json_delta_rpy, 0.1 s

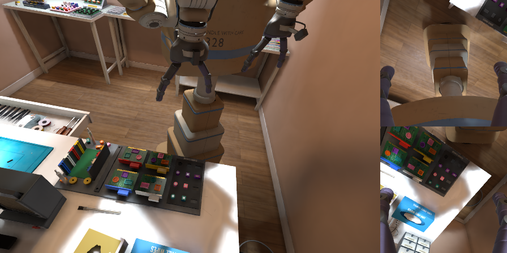R 316 -262 401, 0 0 -100, 0 100 0, 126, tips 0 -74 146, 0 74 147. L 283 25 437, 0 0 -100, 0 -100 0, 126, tips 0 75 146, 0 -74 147. Base. Camera 682 -431 689, -61 33 -72, 38 92 11

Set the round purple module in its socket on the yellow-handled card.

{"right": {"position": {"x": 0.3, "y": -0.2, "z": -4.7}, "rotation": {"roll": 0.0, "pitch": 0.1, "yaw": -0.2}, "thumb": {"thumb_x": 0.0, "thumb_y": 4.0, "thumb_z": 0.0}, "index": {"index_x": 0.0, "index_y": -4.0, "index_z": 0.0}}, "left": {"position": {"x": -0.4, "y": 1.5, "z": 0.0}}}
